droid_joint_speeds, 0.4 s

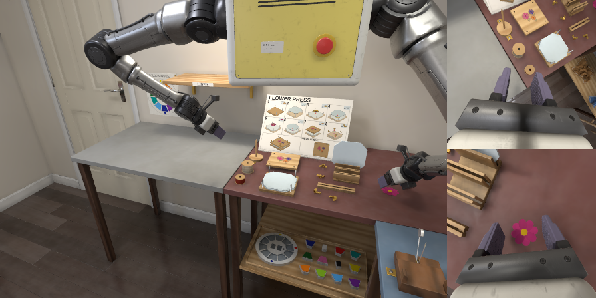R joints -34 29 4 94 -115 26 -49, 258 -408 42, 61 22 -76, 34 -94 0, 70. L joints 48 79 -117 133 -32 -23 -102, 242 266 228, 45 -54 -71, -77 -64 0, 40. Torso joints 663. Base. Camera -744 15 633, 88 21 -43, 21 -98 -5

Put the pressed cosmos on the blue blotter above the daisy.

[0.08, 0.00, -0.09, -0.16, 0.13, -0.08, -0.15, 0.25, 0.00, 0.00, 0.00, 0.00, 0.00, 0.00, 0.00, 0.58, 0.000, 0.000, 0.000, 0.000]
